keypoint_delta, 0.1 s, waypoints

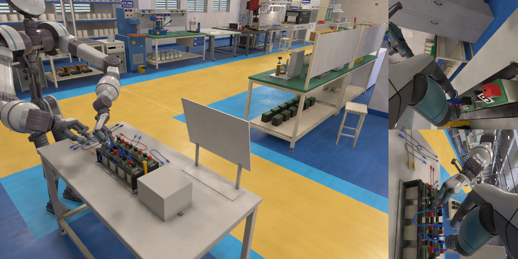R -493 628 1138, 67 73 14, -7 -12 99, 8, tips 21 38 153, 23 79 155, 8 54 93. L -443 747 1316, 61 74 -30, 35 8 93, 8, tips 20 -39 153, 23 -79 155, 9 -55 82. Base. Camera 920, 1 44 90, 100 -3 0

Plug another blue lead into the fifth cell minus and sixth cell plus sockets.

R500501500500500504501501495t500501500i501500500m500500500 L492496503500502506497502498t501501500i499501500m500501509 B500500500
